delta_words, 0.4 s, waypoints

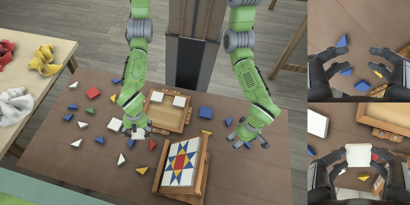R -105 834 388, -1 100 -1, 100 1 0, 52, tips 18 -34 146, 18 34 146, -18 34 146, -18 -34 146. L 326 851 344, 0 100 0, -89 0 -46, 39, tips 18 28 131, 18 -28 131, -18 -28 130, -18 28 131. Base. Camera 914, -4 84 54, 100 4 0

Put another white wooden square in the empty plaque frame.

R right 131 down 11 away 62 cw 13 tipright 1 close 15t500510498i500485497m500485497r500515497 L right 0 open 1t500500500i500500500m500500500r500500500 B500500500
